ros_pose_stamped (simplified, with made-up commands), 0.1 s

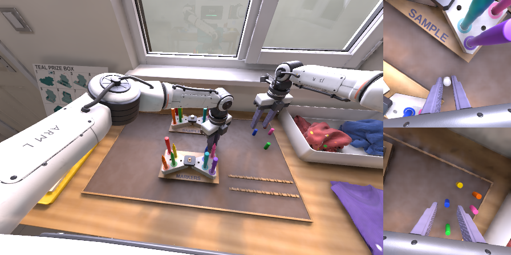R 610 -277 82, 0 0 -100, 24 -97 0, 51. L 511 -56 23, -1 0 -100, 70 -72 -1, 23. Base. Camera 149 8 527, 68 6 -73, 9 -100 0
right_pose: {position: {x: 0.6104, y: -0.2771, z: 0.0825}, orientation: {x: -0.992, y: -0.123, z: 0.002, w: 0.001}}
right_gripper: {position: 0.0509}
left_pose: {position: {x: 0.5115, y: -0.0565, z: 0.0230}, orientation: {x: -0.926, y: -0.377, z: 0.003, w: 0.002}}
left_gripper: {position: 0.0230}
base: {forward: 0.0000, left: 0.0000, turn_left: 0.000}

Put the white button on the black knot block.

right_pose: {position: {x: 0.6103, y: -0.2771, z: 0.0824}, orientation: {x: -0.992, y: -0.123, z: 0.002, w: 0.001}}
left_pose: {position: {x: 0.5114, y: -0.0565, z: 0.0230}, orientation: {x: -0.926, y: -0.377, z: 0.003, w: 0.002}}
left_gripper: {position: 0.0086}
base: {forward: -0.0001, left: 0.0000, turn_left: 0.000}
